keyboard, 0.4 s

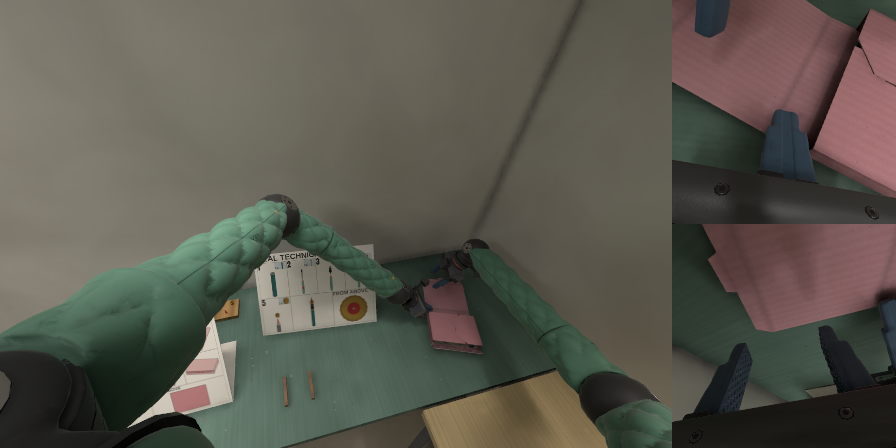R 400 841 666, -44 89 13, -11 9 -99, 60. L 358 893 563, 72 68 13, 16 1 -99, 0. Base. Camera 909, 0 64 77, 100 0 0

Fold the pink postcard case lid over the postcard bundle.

R> d25 f16 w7 k5 e1 l15
